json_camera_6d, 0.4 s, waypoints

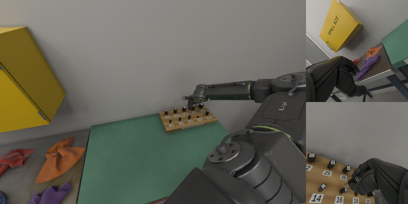R 239 31 751, -1 77 63, 17 -62 76, 11, tips 14 26 104, 21 50 106, 6 50 105, -9 36 47, -18 35 43. L -336 488 293, -32 42 85, 56 81 -19, 39, tips 13 -14 105, 18 -66 105, 3 -65 105, -11 -65 102, -23 -67 92. Base. Head -40 40. Camera 1463, 0 -77 -64
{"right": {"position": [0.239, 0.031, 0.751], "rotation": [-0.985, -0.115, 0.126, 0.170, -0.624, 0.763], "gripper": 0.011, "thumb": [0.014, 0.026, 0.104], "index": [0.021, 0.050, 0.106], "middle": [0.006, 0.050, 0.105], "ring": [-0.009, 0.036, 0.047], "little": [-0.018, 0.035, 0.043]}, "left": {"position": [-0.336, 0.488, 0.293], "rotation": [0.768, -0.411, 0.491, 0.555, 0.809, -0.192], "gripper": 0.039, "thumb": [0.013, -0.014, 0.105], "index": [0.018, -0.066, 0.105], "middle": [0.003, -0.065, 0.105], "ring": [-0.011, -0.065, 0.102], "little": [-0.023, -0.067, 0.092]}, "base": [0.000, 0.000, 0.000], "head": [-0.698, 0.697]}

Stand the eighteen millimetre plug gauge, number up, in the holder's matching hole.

{"right": {"position": [0.311, 0.027, 0.762], "rotation": [-0.950, -0.204, 0.236, 0.312, -0.599, 0.737], "gripper": 0.000, "thumb": [0.015, 0.036, 0.101], "index": [0.019, 0.045, 0.104], "middle": [0.005, 0.044, 0.103], "ring": [-0.009, 0.036, 0.046], "little": [-0.017, 0.034, 0.043]}, "left": {"position": [-0.336, 0.488, 0.293], "rotation": [0.768, -0.411, 0.491, 0.555, 0.810, -0.191], "gripper": 0.039, "thumb": [0.013, -0.013, 0.105], "index": [0.018, -0.066, 0.105], "middle": [0.003, -0.066, 0.105], "ring": [-0.011, -0.066, 0.102], "little": [-0.023, -0.067, 0.092]}, "base": [0.000, 0.000, 0.000], "head": [-0.698, 0.697]}
